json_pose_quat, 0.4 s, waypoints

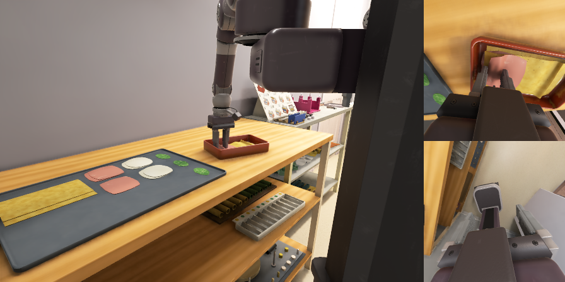R 321 -139 1098, 0 0 -100, 0 -100 0, 94. L 521 279 892, 0 0 -100, 50 -87 0, 32. Base. Camera -437 267 1195, 96 5 -29, 5 -100 2
{"right": {"position": [0.321, -0.139, 1.098], "rotation": [0.000, 1.000, 0.000, -0.001], "gripper": 0.094}, "left": {"position": [0.521, 0.279, 0.892], "rotation": [0.000, 0.966, 0.257, -0.003], "gripper": 0.032}, "base": [0.000, 0.000, 0.000]}

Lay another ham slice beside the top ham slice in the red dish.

{"right": {"position": [0.322, -0.139, 1.098]}, "left": {"position": [0.503, 0.294, 0.938], "rotation": [0.000, 0.963, 0.268, -0.003]}}
